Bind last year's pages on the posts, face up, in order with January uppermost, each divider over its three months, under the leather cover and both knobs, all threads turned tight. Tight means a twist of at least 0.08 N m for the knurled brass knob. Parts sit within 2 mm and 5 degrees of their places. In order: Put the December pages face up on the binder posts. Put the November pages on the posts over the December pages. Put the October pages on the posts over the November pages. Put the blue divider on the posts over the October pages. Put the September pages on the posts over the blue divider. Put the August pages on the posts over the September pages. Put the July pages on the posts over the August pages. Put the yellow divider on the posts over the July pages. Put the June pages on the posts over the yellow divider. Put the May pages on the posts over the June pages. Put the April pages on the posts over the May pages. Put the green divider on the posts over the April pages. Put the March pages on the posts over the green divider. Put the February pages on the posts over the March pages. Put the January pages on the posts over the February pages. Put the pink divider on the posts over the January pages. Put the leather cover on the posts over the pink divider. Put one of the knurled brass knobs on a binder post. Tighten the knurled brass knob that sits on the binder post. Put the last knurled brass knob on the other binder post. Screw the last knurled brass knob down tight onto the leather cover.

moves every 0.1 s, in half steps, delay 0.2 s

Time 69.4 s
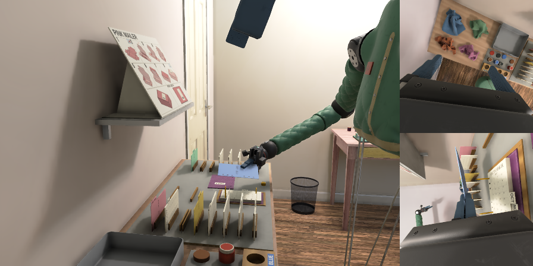C511 R546610583432517429498597526001e693557669 L505493321464593502506500600110e651446307

R505518496
R502508501
hold
hold
hold
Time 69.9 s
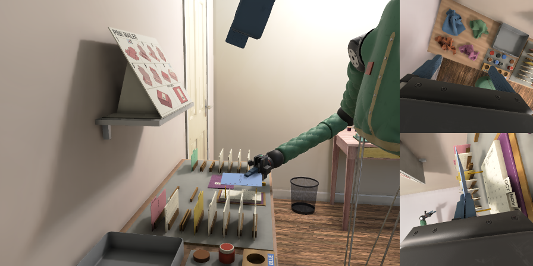C511 R549617578428516432503598519001e697564662 L505493321464593502506500600110e650446307

hold
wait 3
R503502504
R503504504
R501508503498502499500
R501512503
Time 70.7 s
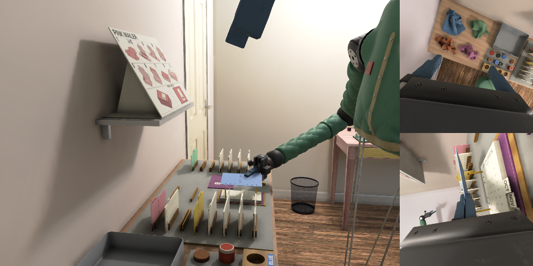C511 R549617578428516432503598520001e697564662 L505493321464593502506500600110e650446307

R502516501
R502516501
R502520501501500498500
R501522503
R503520504
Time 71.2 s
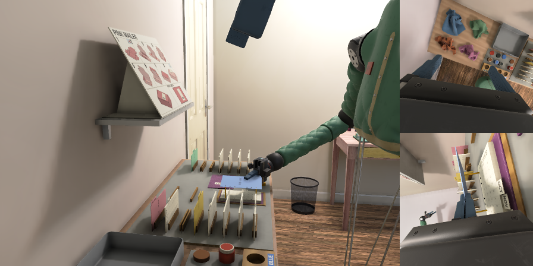C511 R549621578428515432503598518001e697567660 L505493321464593502506500600110e650446307

R503512502
hold
hold
hold
hold
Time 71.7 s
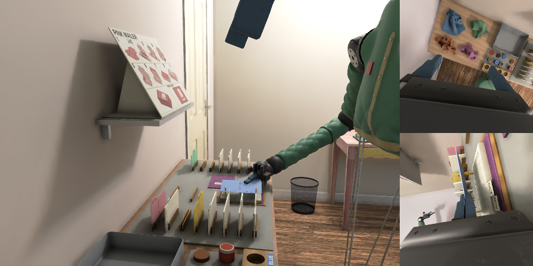C511 R549625579428516433504598519001e697569659 L505493321464593502506500600110e650446307

R503498504500500500540
R503498504500500500540
R503498504500500500540
R502498501499500502540
R502498501499500502521
hold
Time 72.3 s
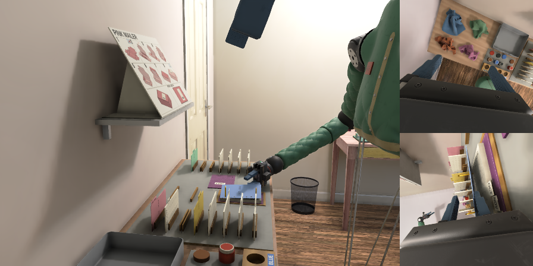C511 R549625579428517433505598519041e697568659 L505493321464593502506500600110e650446307

hold
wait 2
R504498505
R507498513
R513498530
R520498546
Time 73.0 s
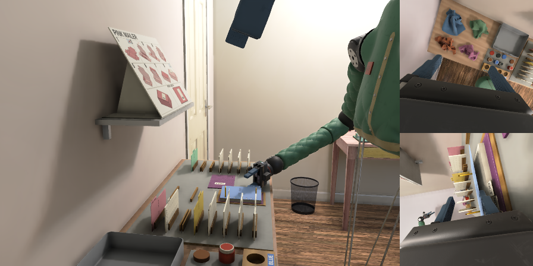C511 R549625579428516433504598519058e697569659 L505493321464593502506500600110e650446307

R524496557
R525496557
R519492547
R514490533
R506492517
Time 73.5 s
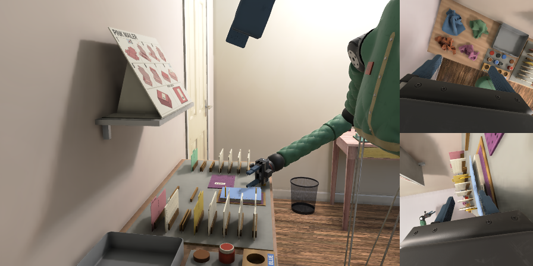C511 R553624590428516433504598519058e703564660 L505493321464593502506500600110e650446307

R503496506
hold
hold
R503496495503496502472
R502494485507494504500
R500492470511488509500
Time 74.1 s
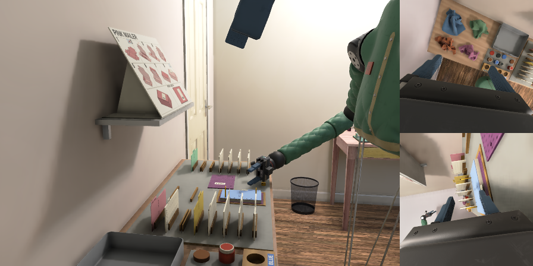C511 R555623594428516433504598519058e705561661 L505493321464593502506500600110e650447307

R498490458517482511500
R498486451522476514500
R498486446524474515500
R499486444524474518500
R499486444524474518500
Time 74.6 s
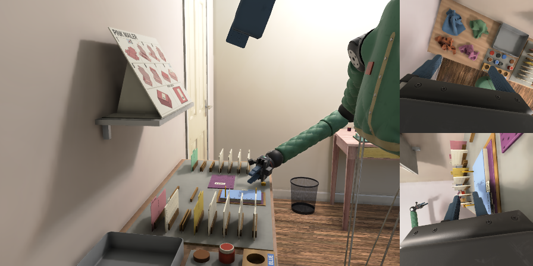C511 R554621585436520426493595531030e698559665 L505493321464593502506500600110e650447307

R501486444525474516500
R501486445524476515500
R500486447524476515500
R499486444523474517500
R500486447524474515500
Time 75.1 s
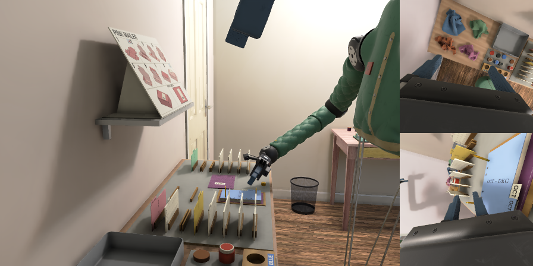C511 R553618570450529418471583547030e682554673 L505493321464593502506500600110e650446307

R500488447524474515500
R499486449525474516500
R500488447524474518500
R500486447524474518500
R500488447524474515500
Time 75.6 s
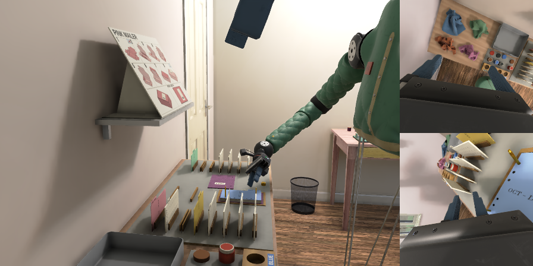C511 R552616556464541416449566554030e664550677 L505493321464593502506500600110e651446307

R497486448524474515500
R497486448525474516500
R499488449525476516500
R498488451523476517500
R499488449523474517500
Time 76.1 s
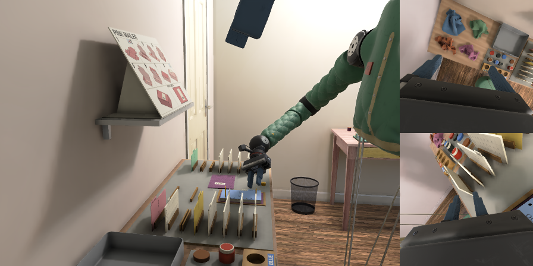C511 R551613541476555420427545552030e648553675 L505493321464593502506500600110e651446307

R496486450525474516500
R496486450525476516500
R496486450524474518500
R498488451524474515500
R496488450524474515500
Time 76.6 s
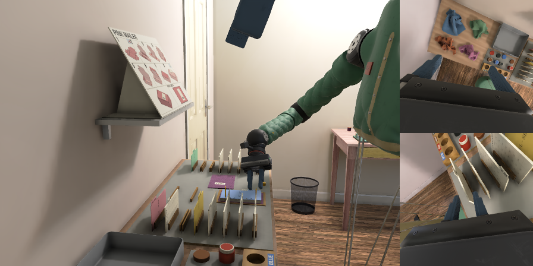C511 R549610528484569429412523541030e634561667 L505493321464593502506500600110e651446307

R496492454522478514500
R497502460519480515500
R500524475513486510500
R501544487509492505500
R503554495503496502500
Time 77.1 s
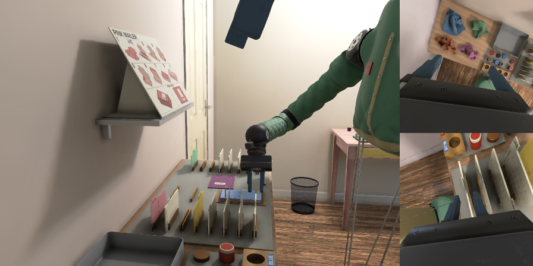C511 R547609515488580441403503524030e618568657 L505493321464593502506500600110e651446307

R503552499
R503536504
R501520503
hold
R502500501
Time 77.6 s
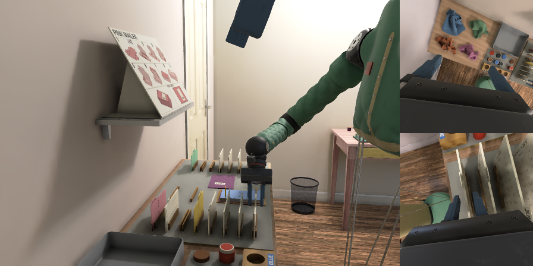C511 R547621513489582444402500520030e618572653 L505493321464593502506500600110e651446307

hold
hold
R503498502500500500470
hold
hold
hold
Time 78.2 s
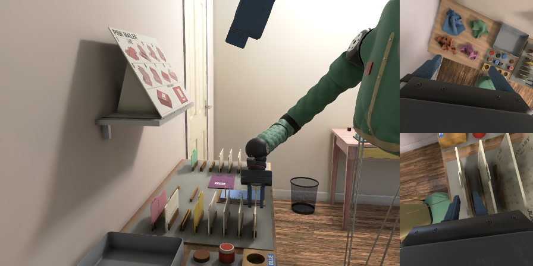C511 R547622513489582444402500520030e618573653 L505493321464593502506500600110e651446307

hold
hold
R502488501
R501478503
R503460504498502499500
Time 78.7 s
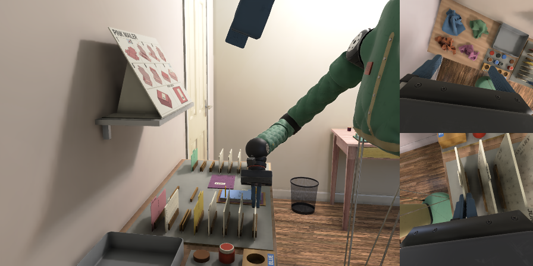C511 R547622513489582444402500520004e618573653 L505493321464593502506500600110e651446307

R502448508497504498500e490482510
R504446518491510495500e501478519
R503452527485516490500
R506460535478520486500
R505464541475524484500
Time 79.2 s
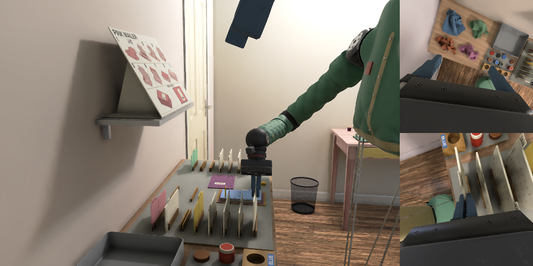C511 R547611515488580441403504525004e618569656 L505493321464593502506500600110e651446307

R504466546475526484500
R505468544475526484500
R504468543475526484500
R503468545473526483500
R503472545473526483500
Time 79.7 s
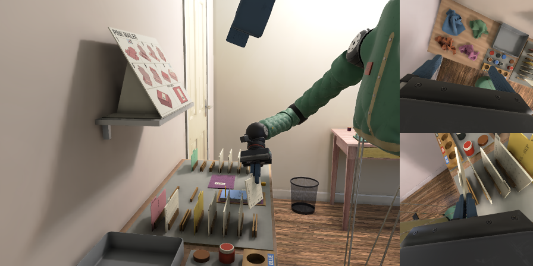C511 R548603526484568428413525543004e631562666 L505493321464593502506500600110e651446307

R503478545475526484500
R502488547475526484500
R503500545475526484500
R503508545475526484500
R502512547475526484500
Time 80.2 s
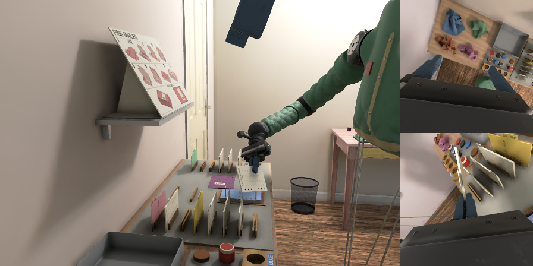C511 R549598537475553419430548553004e645552675 L505493321464593502506500600110e651446307

R502514547475526484500
R502514547475526484500
R503514548475526484500
R503514548475526484500
R502514549475526484500
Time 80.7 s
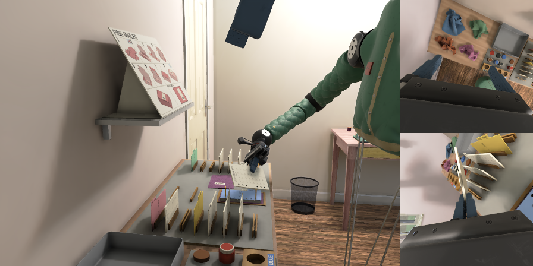C511 R549601549462538416452570553004e658548678 L505493321464593502506500600110e651446307

R502514549475526484500
R501514548475526484500
R501516548475526484500
R501516551473526483500
R502514549475526484500
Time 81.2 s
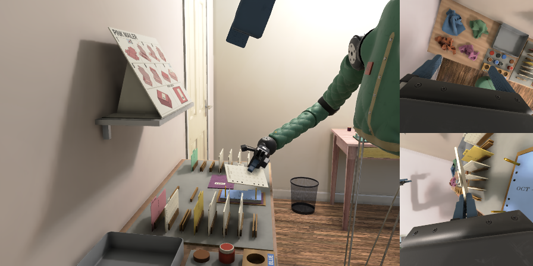C511 R549605561448526419475586544004e675552675 L505493321464593502506500600110e651446307

R500514550475526484500
R501516548475526484500
R501520544478524486500
R502526538482520488500
R502528526486514492500
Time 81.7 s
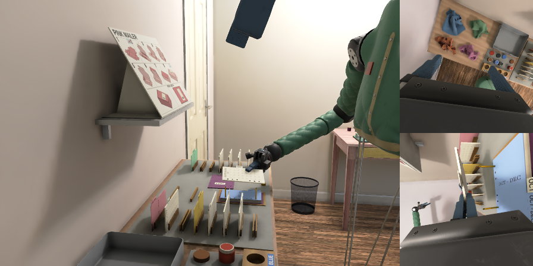C511 R549610574433518427497596526004e693561666 L505493321464593502506500600110e651446307

R501526514493508496500
R501518507
R501508503
hold
hold
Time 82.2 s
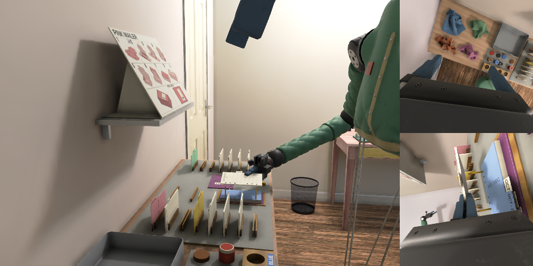C511 R549616579428516432504598519004e700567659 L505493321464593502506500600110e650447307

hold
R503500502497500501500
R501504503496500500500
R501510503493500501500
R500514504493500501500
R503518504
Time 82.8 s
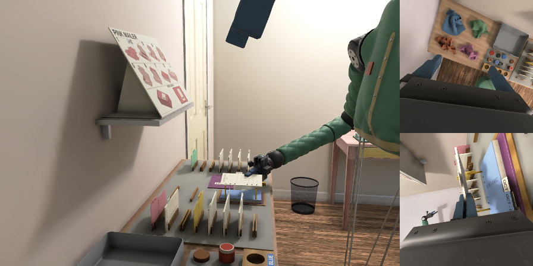C511 R549617579428514432504599517004e700568658 L505493321464593502506500600110e650446307

R501516503497500501500
R502520501
R502522501
R503520502
R503514504
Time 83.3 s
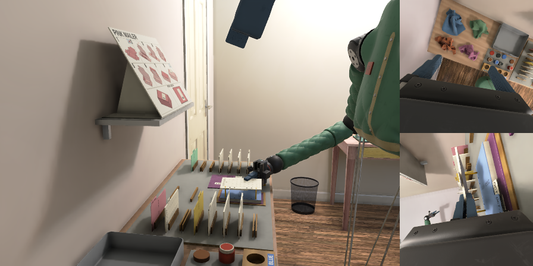C511 R549622579428512432504599513004e701573653 L505493321464593502506500600110e650446307

R501506503
hold
hold
R503498502
R503498502500500500540
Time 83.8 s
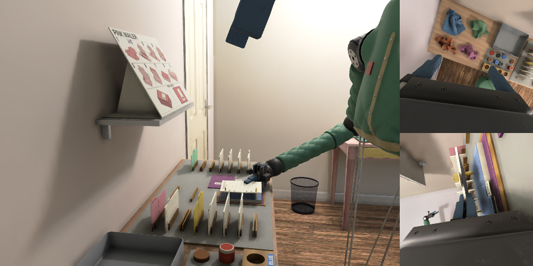C511 R549625579428512432504599513004e701575652 L505493321464593502506500600110e650446307

R503498502500500500540
R502498501500500500540
R502498501500500500540
hold
hold
hold
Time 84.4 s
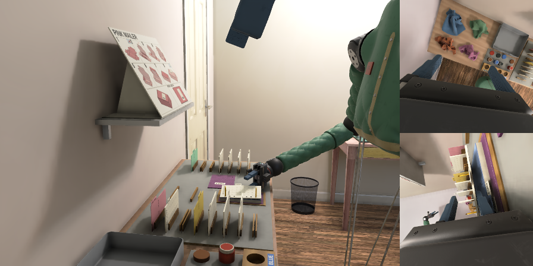C511 R549625579428512432504599514047e701575652 L505493321464593502506500600110e650446307

hold
R503498504
R504498509
R507498516
R513498530
R520498543
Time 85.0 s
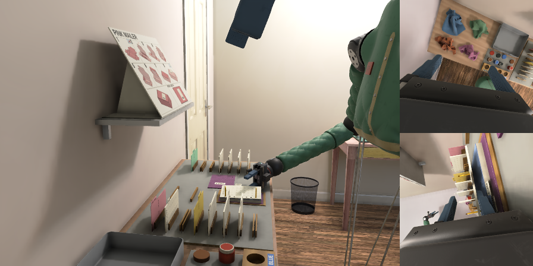C511 R549625580428512432504599514048e701575652 L505493321464593502506500600110e650446307

R523496554
R523494554
R520492543
R513492530
R507492516
